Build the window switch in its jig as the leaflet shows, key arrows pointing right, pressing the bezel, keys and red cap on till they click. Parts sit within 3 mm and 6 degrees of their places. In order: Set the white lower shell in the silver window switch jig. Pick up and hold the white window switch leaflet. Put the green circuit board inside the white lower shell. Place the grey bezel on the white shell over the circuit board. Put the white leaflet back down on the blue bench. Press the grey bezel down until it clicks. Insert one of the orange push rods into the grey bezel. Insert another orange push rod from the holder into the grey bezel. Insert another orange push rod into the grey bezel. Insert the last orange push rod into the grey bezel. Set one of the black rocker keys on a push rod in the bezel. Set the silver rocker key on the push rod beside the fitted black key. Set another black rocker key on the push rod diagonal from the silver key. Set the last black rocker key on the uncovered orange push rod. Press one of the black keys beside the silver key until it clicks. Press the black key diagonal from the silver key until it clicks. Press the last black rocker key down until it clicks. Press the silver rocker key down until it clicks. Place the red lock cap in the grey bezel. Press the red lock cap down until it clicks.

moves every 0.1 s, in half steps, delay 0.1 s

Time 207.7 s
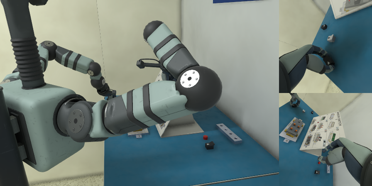C520 R522569442500600500529500596008t512525605i513554605m505536562r492534555e525536357 L455621541500600500467500406027t513481605i520442605m505441605r492466556e392536515

Lt500495500i500505500m500505500
Lt500499500i500501500m500505500
Lt500495499i500502499m500501499
Lt501489497i499504498m500503498r500500498
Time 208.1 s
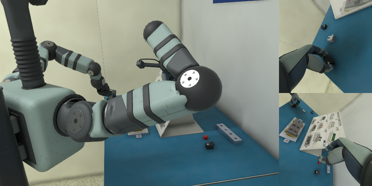C520 R522569442500600500529500596008t512525605i513554605m505536562r492534555e525536357 L455621541500600500467500406024t513480605i520444606m505445606r492466556e392536515

Lt501483495i499507498m500505497
Lm500506498r500500497
Lt501486496i499508498m500507498
Lr500500498
